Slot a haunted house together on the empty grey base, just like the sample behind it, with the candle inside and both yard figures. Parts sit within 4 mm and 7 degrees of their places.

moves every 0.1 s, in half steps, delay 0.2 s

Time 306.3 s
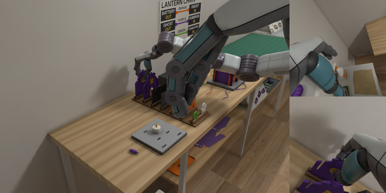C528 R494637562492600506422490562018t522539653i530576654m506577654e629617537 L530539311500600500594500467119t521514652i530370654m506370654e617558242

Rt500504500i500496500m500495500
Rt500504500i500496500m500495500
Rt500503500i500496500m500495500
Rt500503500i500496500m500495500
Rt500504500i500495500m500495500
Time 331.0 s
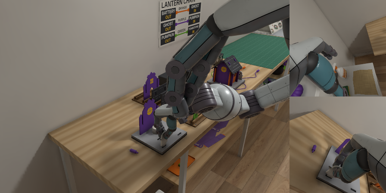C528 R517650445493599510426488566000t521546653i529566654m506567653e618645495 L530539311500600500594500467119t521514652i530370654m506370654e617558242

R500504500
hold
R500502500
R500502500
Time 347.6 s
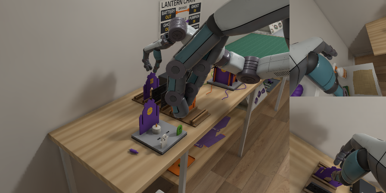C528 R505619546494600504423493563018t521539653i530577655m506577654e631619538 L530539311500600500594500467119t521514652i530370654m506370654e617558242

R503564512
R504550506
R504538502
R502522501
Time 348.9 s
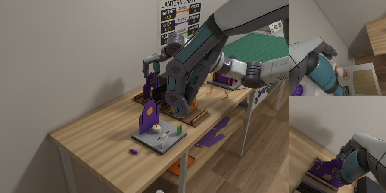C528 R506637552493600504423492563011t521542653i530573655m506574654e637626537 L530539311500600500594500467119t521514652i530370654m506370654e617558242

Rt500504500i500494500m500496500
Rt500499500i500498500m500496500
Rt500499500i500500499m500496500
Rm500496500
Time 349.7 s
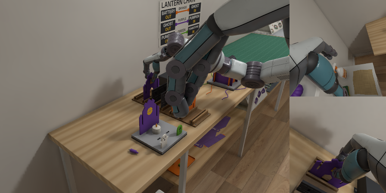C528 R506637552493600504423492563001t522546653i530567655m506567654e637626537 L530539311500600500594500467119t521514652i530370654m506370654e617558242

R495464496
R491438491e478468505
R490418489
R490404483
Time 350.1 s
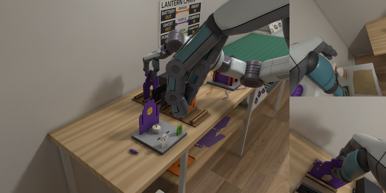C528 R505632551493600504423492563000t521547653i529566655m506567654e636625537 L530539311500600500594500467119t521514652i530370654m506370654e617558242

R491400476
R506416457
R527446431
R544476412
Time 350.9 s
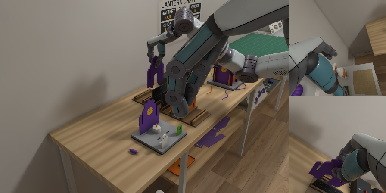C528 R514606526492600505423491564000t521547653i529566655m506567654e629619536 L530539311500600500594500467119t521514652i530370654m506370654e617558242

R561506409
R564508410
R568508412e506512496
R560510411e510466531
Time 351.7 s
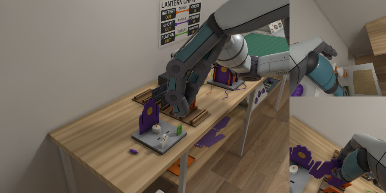C528 R537609488492599506423490563000t521547653i529566655m506567654e631618538 L531538311500600500594500467119t521514652i530370654m506370654e617558242

R433550429e446492458
R437550435e451514448
R445544442e459518449
R459546455e471520461
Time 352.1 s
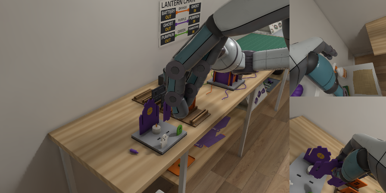C528 R526619472494600506423492564000t521547653i529566655m506567654e621609535 L530539311500600500594500467119t521514652i530370654m506370654e617558242

R472548470e487522475
R483544484e499522487
R494536493e507516494
R500524500t501517494i500486494
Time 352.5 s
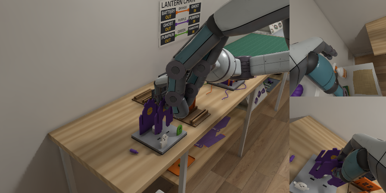C528 R518629464494600505423492563000t521547653i529566655m506567654e615612526 L530539311500600500594500467119t521514652i530370654m506370654e617558242

R500510500
hold
R500500500
hold
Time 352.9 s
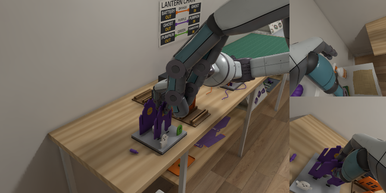C528 R518633463494600505423492563000t521547653i531566654m506568654e615615526 L530539311500600500594500467119t521514652i530370654m506370654e617558242

R502500501500506500500
R502502501498516499500
R502506501497516497500
R500506500499508497500
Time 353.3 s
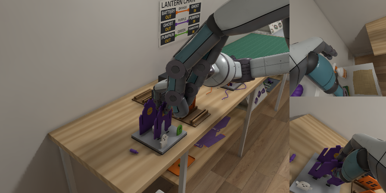C528 R518633463494600505425492566000t521547653i531566654m506568654e615615525 L530539311500600500594500467119t521514652i530370654m506370654e617558242

R500506500
R500506500
R500506500
hold
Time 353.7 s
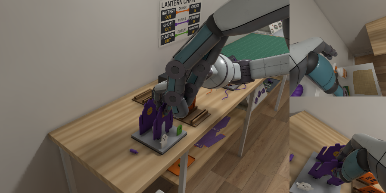C528 R518634463495600504429494570000t521547653i531566654m506568654e614616523 L530539311500600500594500467119t521514652i530370654m506370654e617558242

R500504500
R500504500
R500500500
hold
hold
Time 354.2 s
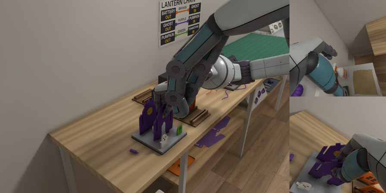C528 R518635463495600504429493570000t521547653i531565654m506568654e614617523 L530539311500600500594500467119t521514652i530370654m506370654e617558242

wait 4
R502500501
R503500499500502500500
hold
R501500498
R501500498
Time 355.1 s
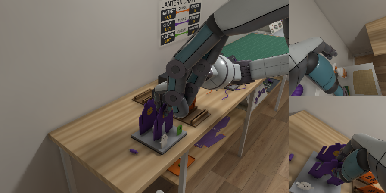C528 R518635463495600504430493571000t521547653i531565654m506568654e614617523 L530539311500600500594500467119t521514652i530370654m506370654e617558242

R499500497
R496500500
hold
R498500504
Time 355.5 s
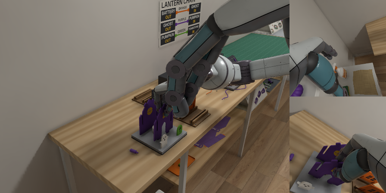C528 R518635463495600504430493571000t521547653i531565654m506568654e614617522 L530539311500600500594500467119t521514652i530370654m506370654e617558242

R498500504t502517494
R500500504
R502500501
R503500499
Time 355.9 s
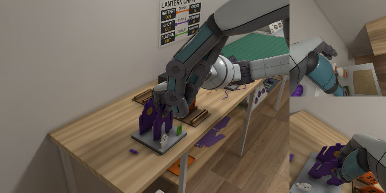C528 R518635463495600504430494571000t521547653i531565654m506568654e614617523 L530539311500600500594500467119t521514652i530370654m506370654e617558242

hold
R501502498
R501506498
R500508500
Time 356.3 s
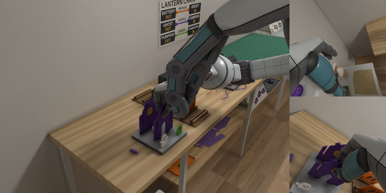C528 R518635463495600504430493571000t521546653i531565654m506568654e614617523 L530539311500600500594500467119t521514652i530370654m506370654e617558242

R500506500
R500506500
R500508500
R500506500
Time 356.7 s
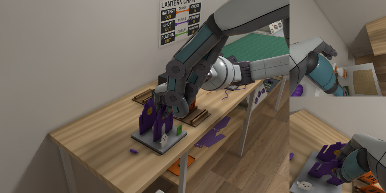C528 R518637463495600504430493571000t521546653i531565654m506568654e615618523 L530539311500600500594500467119t521514652i530370654m506370654e617558242

R500504500
hold
R500500500
hold
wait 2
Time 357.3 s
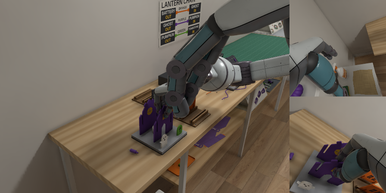C528 R518637463495600504430493571000t521546653i531565654m506568654e615618522 L530539311500600500594500467119t521514652i530370654m506370654e617558242

hold
Rt502515495i498488495m500496498
Rt501506498i499495498m500498499
Rt500499500i501500500m500501500
Ri501501500
Rm500501500
Rt500499500i500501500m500501500
Rt500498500i500502500m500502500
Rt500494500i500508500m500506500
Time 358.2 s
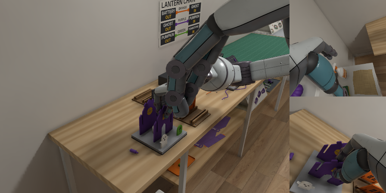C528 R518637463495600504430493571004t521544653i531567655m505570654e615618522 L530539311500600500594500467119t521514652i530370654m506370654e617558242

Rt501494500i500509500m500507500
Rt501497500
Ri499503500
hold
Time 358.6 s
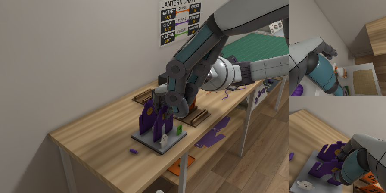C528 R518637463495600504430493571017t521539653i531575655m505576654e615618522 L530539311500600500594500467119t521514652i530370654m506370654e617558242

hold
R500482500
R499460502
R507438510
R521426522e497466521
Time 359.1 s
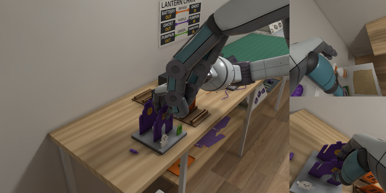C528 R518636463495600504430493571018t522539653i530577654m505577654e615618522 L530539311500600500594500467119t521514652i530370654m506370654e617558242

R539434546e520466544
R553458568e547456576
R559490583500498500500e571440600
R561516589499496502500e590456597
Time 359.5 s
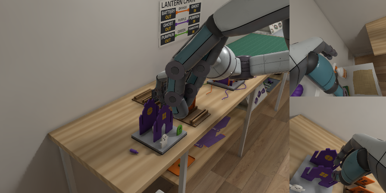C528 R522622468495600505430493571018t522539653i530577654m505577654e615611527 L530539310500600500594500467119t521514652i530370654m506370654e617558242

R561532589500496500500e600488580
R557536587500496500500e604504566
R556536584e606502561
R557540583501498503500e607500554
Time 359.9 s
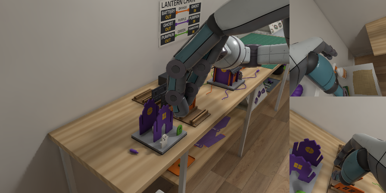C528 R537624489493600505428492569018t522539653i530577654m505577654e639604550 L531538311500600500594500467119t521514652i530370654m506370654e617558242

R549546572501498503500e597502543
R540552557500498500500e580504531
R527554538e559504520
R516554523
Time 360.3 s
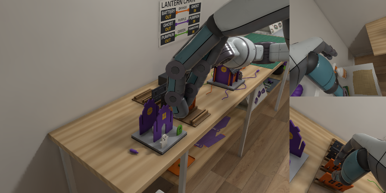C528 R547632504492599506427490568018t522539653i530577654m505577654e656604559 L530539311500600500594500467119t521514652i530370654m506370654e617558242

R510544513
R507536508500500500500
R505518504
hold
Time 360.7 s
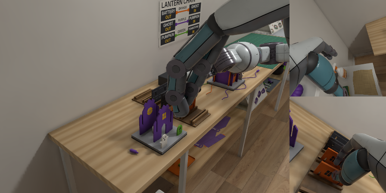C528 R552644510492600505427491567018t522539653i530577654m505577654e667606561 L530539311500600500594500467119t521514652i530370654m506370654e617558242

hold
hold
Rt500501500i500499500
Rt500505500i500496500m500496500
Ri500495500
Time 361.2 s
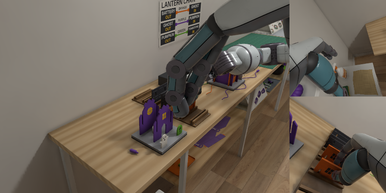C528 R552646511492600505427490567018t522539653i530577654m505577654e667606561 L530539311500600500594500467119t521514652i530370654m506370654e617558242

Rt500505500i500495500m500496500
Rt500504500i500495500m500496500
Rt499504500i500495500m500496500
Rt499504500i500495500m500496500
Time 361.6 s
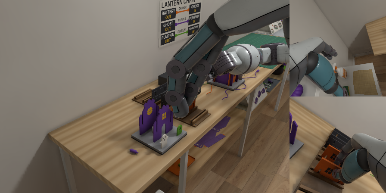C528 R552646511492600505427490567008t522544653i530571655m505573654e667606561 L530539311500600500594500467119t521514652i530370654m506370654e617558242

Rt500499500i500499500m500495500
Rt500502499i500498499m501500500
Rt501510497i500493498m501499499
Rt502518494i500490496m500497498
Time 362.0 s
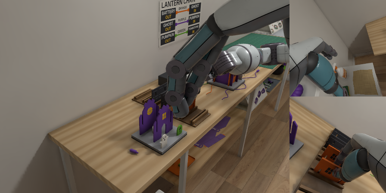C528 R552645511492600505427490567003t521545654i530568655m505568655e667606561 L530539311500600500594500467119t521514652i530370654m506370654e617558242

Rt502520493i499487495m500495497
hold
R500484500m500495497
R500462500m500495498
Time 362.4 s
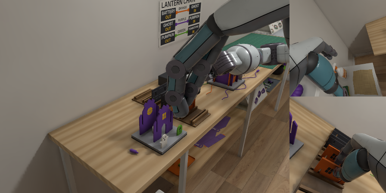C528 R552646511492600505427490567000t521548653i529567655m506569654e667606561 L530539311500600500594500467119t521514652i530370654m506370654e617558242

R498438499500498500500
R496424498500496500500e486468507
R487414490500486500500e482464507
R479416478500474500500e479466504
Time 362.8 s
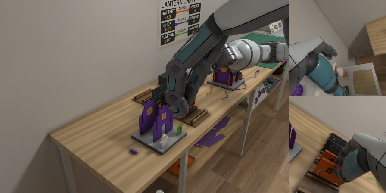C528 R552634511492599505426490566000t521548653i529567655m505569654e665602562 L530539311500600500594500467119t521514652i530370654m506370654e617558242

R474428471500468500500e479472502
R469442471500466500500
R470450469500464500500
R470452469498464499500
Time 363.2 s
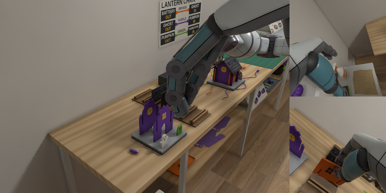C528 R547619506491599504415490551000t521548653i529567655m505569654e662597563 L530539311500600500594500467119t521514652i530370654m506370654e617558242

R468454468498464499500
R468454468500464500500
R466458467499464502500
R465462467499464502500e473484492
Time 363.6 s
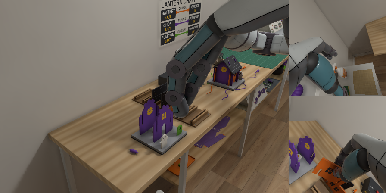C528 R540607498491600502403491523000t521548653i529567655m505569654e655592561 L530539311500600500594500467119t521514652i530370654m506370654e617558242

R464470464498464499500
R461476461498464499500
R457486459500464500500
R454490455499464502500
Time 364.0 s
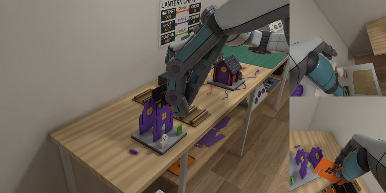C528 R533601491491600499400491499000t521548653i529567655m505569654e650590560 L531538311500600500594500467119t521514652i530370654m506370654e617558242

R454494455497464501500
R454496455498464499500
R452496455500464500500
R452496455500466500500e448496468
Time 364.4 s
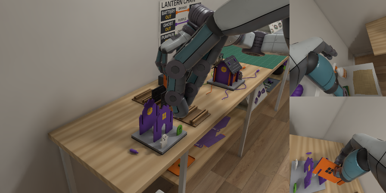C528 R522599480492600496406491468000t521548653i529567655m505569654e636590553 L530539311500600500594500467119t521514652i530370654m506370654e617558242

R452496455499466502500e447494466
R453496453499464502500
R453502453500464500500
R454508455500466500500
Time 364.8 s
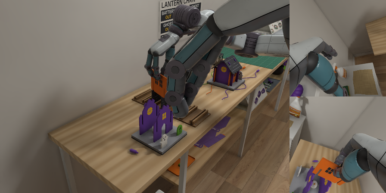C528 R511598470493600494418491444000t521548653i529567655m505569654e624590545 L530539311500600500594500467119t521514652i530370654m506370654e617558242

R462528463500472500500
R471548472500480500500
R485558485499488502500
R495552496
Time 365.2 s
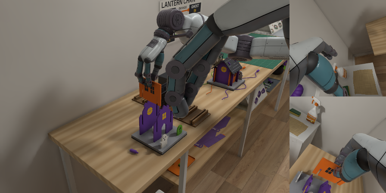C528 R504602462495600493431491429000t521548653i529567655m505569654e616590537 L530539310500600500594500467119t521514652i530370654m506370654e617558242

R502542501
R502530501
R501520498
hold
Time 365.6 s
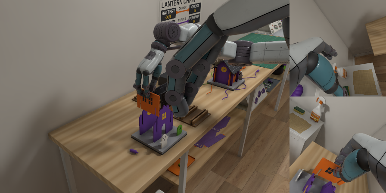C528 R503613461494600492433490426000t521548653i529567655m505569654e615597535 L530538311500600500594500467119t521514652i530370654m506370654e617558242

hold
hold
R504500502498500499500
R506502501495502498500e509500509
